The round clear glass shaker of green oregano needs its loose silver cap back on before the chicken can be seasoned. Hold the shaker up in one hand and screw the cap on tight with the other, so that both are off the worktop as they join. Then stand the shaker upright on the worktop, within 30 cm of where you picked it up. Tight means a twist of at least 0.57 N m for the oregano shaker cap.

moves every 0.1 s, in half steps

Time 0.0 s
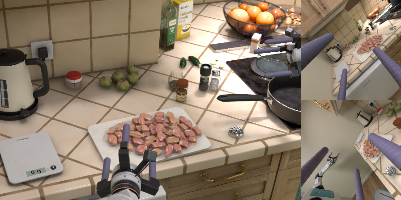C534 R603701618402507482485525596116e725715553 L497703495501507600592540496116e529674342

R502498498 L502498498
R498502500506500499500 L502500500502500498500
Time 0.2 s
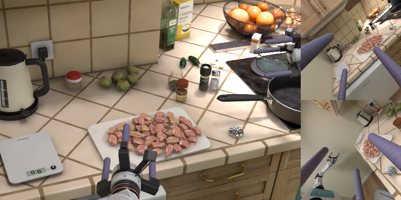C534 R603702618402507482485525596116e725715553 L497703495501507600592540496116e529674342

R491508506514502497500 L505502505505502495500
R482516512521504494500 L506502511511504492500
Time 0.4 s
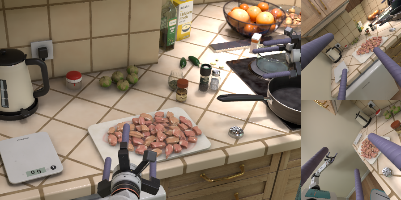C534 R602703619402510484486519597116e724715554 L498704496502504600593538496116e528675343

R475524515529504490500 L509504515514504489500
R471526518535504489500 L509506516516504487500
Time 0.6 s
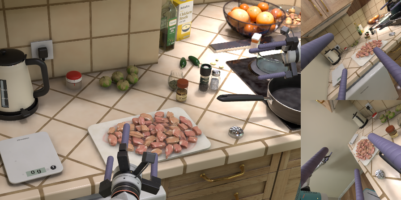C534 R598706622402516487488507599116e724714556 L498704499504499600594533497116e526678344

R471526520536504489500 L509504516516506487500
R471526520536502487500e489498525 L511504516516506487500
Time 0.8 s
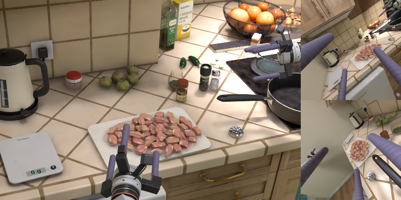C534 R595709624403522490489494599116e722713558 L499705501506493600596528496116e523681347

R473524520534502487500 L513506516515506485500
R473524520534500487500 L514506518515506485500
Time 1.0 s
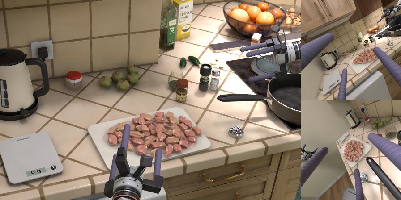C534 R592712627404528494488481598116e721713561 L501706503508487599597523496116e520683349

R473524520536500485500 L512504518516506487500
R471524520536498485500 L511506516513506485500
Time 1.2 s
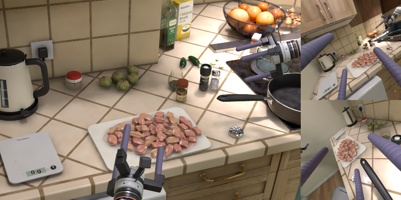C534 R588715629406534497486469594116e720712564 L502707505509481598598518494116e518685352

R473522518534498485500 L513506516513508485500
R473522518533498483500e485488527 L513506516513508485500
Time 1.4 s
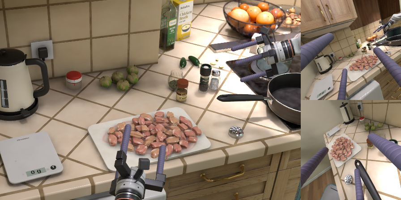C534 R585718632408540501483458589116e718710567 L503707507511475596599512492116e515687355

R473520518533496483500 L514506518513506485500
R473520520533494483500 L514506518513506485500
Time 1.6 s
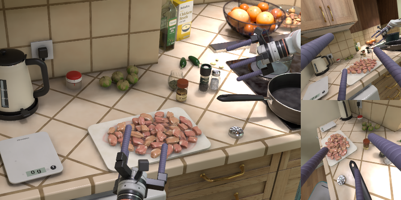C534 R582721634411545504478448582116e716709571 L505708510512470595599507490116e513689359

R475522519533494483500 L513506516513508485500
R475520517531494482500 L513508516513508485500
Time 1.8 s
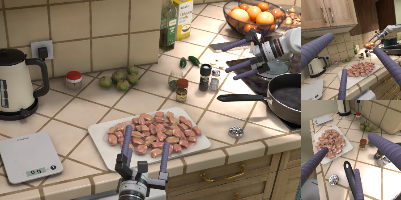C534 R579724636414550508472440575116e714707574 L506709512513465593599501487116e510692362

R475518517531492482500 L516506517513508485500
R475518517531492482500 L516506517513510485500
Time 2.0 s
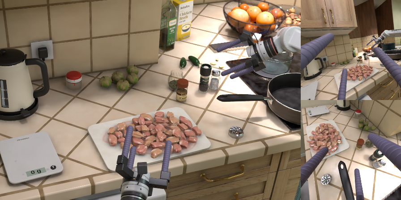C534 R576726639418555511465434566116e711704578 L507710514513459590599496484116e508695366

R475518517531492480500 L516506517513510485500
R475516517531490480500 L515508515511508485500
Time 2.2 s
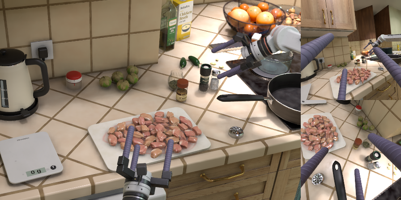C534 R573728641422560515457430556116e708702581 L509711517514454588598491480116e506698371

R475516517528488478500 L517508515511508485500
R475514517528488478500 L518508517511510485500
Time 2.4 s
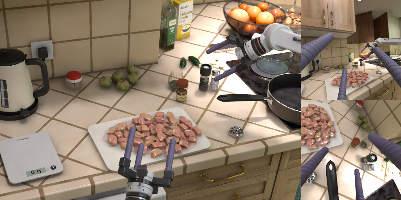C534 R570730643426565518448428546116e704700585 L511712519515450585596487476116e505701374

R475516517528488478500 L518508519511510484500
R475516517526488478500 L518508519511510484500
